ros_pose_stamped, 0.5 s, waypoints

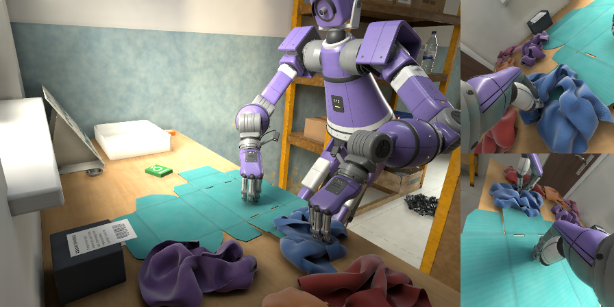R 560 144 756, 2 3 -100, 58 82 3, 0, tips 13 46 123, 21 49 125, 4 49 124, -13 51 122. L 556 381 771, 0 0 -100, -100 1 0, 0, tips 17 -41 125, 22 -54 127, 3 -49 124, -12 -47 122. Base. Camera 1047 738 1155, -53 -78 -33, -83 55 2
right_pose: {position: {x: 0.5604, y: 0.1445, z: 0.7563}, orientation: {x: 0.303, y: 0.953, z: 0.016, w: 0.003}}
right_gripper: {position: 0.0000}
right_thumb: {thumb_x: 0.0130, thumb_y: 0.0461, thumb_z: 0.1226}
right_index: {index_x: 0.0210, index_y: 0.0487, index_z: 0.1246}
right_middle: {middle_x: 0.0044, middle_y: 0.0491, middle_z: 0.1244}
right_ring: {ring_x: -0.0125, ring_y: 0.0508, ring_z: 0.1218}
left_pose: {position: {x: 0.5557, y: 0.3810, z: 0.7709}, orientation: {x: -0.703, y: 0.712, z: -0.001, w: 0.000}}
left_gripper: {position: 0.0000}
left_thumb: {thumb_x: 0.0168, thumb_y: -0.0409, thumb_z: 0.1249}
left_index: {index_x: 0.0216, index_y: -0.0544, index_z: 0.1267}
left_middle: {middle_x: 0.0026, middle_y: -0.0489, middle_z: 0.1244}
left_ring: {ring_x: -0.0123, ring_y: -0.0471, ring_z: 0.1217}
base: {forward: 0.0000, left: 0.0000, turn_left: 0.000}

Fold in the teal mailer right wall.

right_pose: {position: {x: 0.5590, y: 0.1398, z: 0.7383}, orientation: {x: 0.304, y: 0.953, z: 0.004, w: 0.001}}
right_thumb: {thumb_x: 0.0189, thumb_y: 0.0716, thumb_z: 0.1091}
right_index: {index_x: 0.0193, index_y: 0.0329, index_z: 0.1167}
right_middle: {middle_x: 0.0049, middle_y: 0.0417, middle_z: 0.1205}
right_ring: {ring_x: -0.0125, ring_y: 0.0507, ring_z: 0.1218}
left_pose: {position: {x: 0.5453, y: 0.3863, z: 0.7706}, orientation: {x: -0.703, y: 0.711, z: 0.000, w: -0.001}}
left_thumb: {thumb_x: 0.0190, thumb_y: -0.0732, thumb_z: 0.1083}
left_index: {index_x: 0.0190, index_y: -0.0317, index_z: 0.1164}
left_middle: {middle_x: 0.0046, middle_y: -0.0421, middle_z: 0.1201}
left_ring: {ring_x: -0.0124, ring_y: -0.0481, ring_z: 0.1218}
base: {forward: -0.0001, left: 0.0002, turn_left: 0.000}
